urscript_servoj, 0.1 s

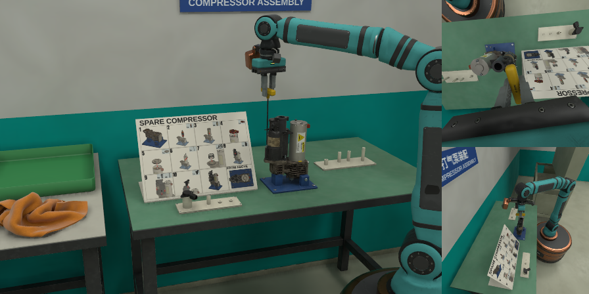R joints -33 -1 86 0 95 34, 547 312 1103, 0 -1 -100, 2 100 -1, 17. Camera -814 1163 1444, 85 -42 -32, -44 -90 0
servoj([-0.5734, -0.0200, 1.5012, -0.0081, 1.6613, 0.5936])
rq_move(215)

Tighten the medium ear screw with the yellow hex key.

servoj([-0.5706, -0.0220, 1.5022, -0.0008, 1.6561, -0.0717])
rq_move(255)
